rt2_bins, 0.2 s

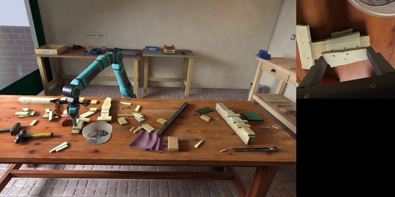R 827 -283 839, 0 0 -100, 99 17 0, 80. Base. Camera 1891 183 1543, -90 1 -44, 0 100 4

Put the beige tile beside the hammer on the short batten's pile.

0 128 129 122 128 128 128 91 128 128 128
